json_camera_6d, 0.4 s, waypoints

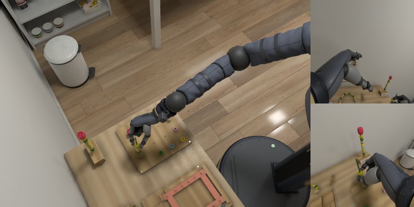R -69 149 1055, -19 91 37, -95 -26 16, 7, tips 15 30 125, 15 60 126, 7 44 68, -10 42 61, -22 40 55. L 138 292 681, -73 -32 60, 68 -37 63, 96, tips 15 12 123, 21 -106 124, 4 -106 125, -13 -107 122, -28 -104 102. Base. Camera 1154, -3 -44 -90
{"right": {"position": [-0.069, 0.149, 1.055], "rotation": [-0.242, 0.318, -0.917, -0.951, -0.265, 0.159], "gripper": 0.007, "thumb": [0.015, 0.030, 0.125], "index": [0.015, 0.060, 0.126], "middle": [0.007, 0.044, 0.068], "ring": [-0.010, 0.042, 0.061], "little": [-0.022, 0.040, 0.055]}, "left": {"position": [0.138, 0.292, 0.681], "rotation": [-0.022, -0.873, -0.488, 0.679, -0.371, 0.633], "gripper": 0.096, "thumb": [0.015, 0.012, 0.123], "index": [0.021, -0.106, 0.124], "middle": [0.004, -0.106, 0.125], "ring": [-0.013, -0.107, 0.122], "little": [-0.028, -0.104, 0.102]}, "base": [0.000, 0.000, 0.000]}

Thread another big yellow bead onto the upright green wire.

{"right": {"position": [-0.057, 0.130, 1.068], "rotation": [-0.242, 0.318, -0.917, -0.951, -0.265, 0.159], "gripper": 0.012, "thumb": [0.015, 0.026, 0.125], "index": [0.014, 0.064, 0.127], "middle": [0.007, 0.044, 0.069], "ring": [-0.010, 0.041, 0.061], "little": [-0.021, 0.040, 0.055]}, "left": {"position": [0.138, 0.292, 0.681], "rotation": [-0.022, -0.873, -0.487, 0.679, -0.371, 0.634], "gripper": 0.096, "thumb": [0.015, 0.012, 0.123], "index": [0.021, -0.106, 0.124], "middle": [0.004, -0.106, 0.125], "ring": [-0.013, -0.107, 0.122], "little": [-0.028, -0.104, 0.102]}, "base": [0.000, 0.000, 0.000]}
